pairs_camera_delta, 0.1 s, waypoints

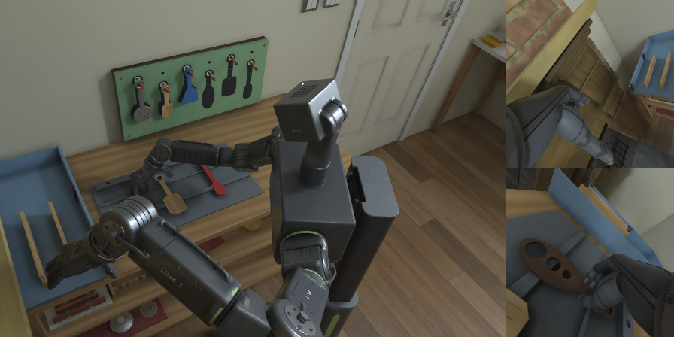R -406 95 1602, -10 69 71, -85 31 -42, 15, tips 13 24 104, 20 52 106, 5 52 105, -8 34 55, -18 33 49. L -303 191 795, -10 69 72, 100 6 8, 81, tips 13 10 103, 18 -89 104, 3 -90 105, -11 -90 102, -24 -88 86. Base. Camera 1276, 10 -69 -71

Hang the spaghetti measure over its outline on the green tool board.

R: position x=+3 y=-28 z=-14 grip=-14 thumb thumb_x=+1 thumb_y=+12 thumb_z=-3 index index_x=-1 index_y=-6 index_z=-2 middle middle_x=+0 middle_y=-5 middle_z=-2 ring ring_x=+0 ring_y=+0 ring_z=-3 little little_x=+0 little_y=+0 little_z=-1 | L: position x=+0 y=-1 z=+0 rotation rx=+0.0 ry=+0.0 rz=+0.0 | base forward=+0 left=+0 turn_left=+0.0
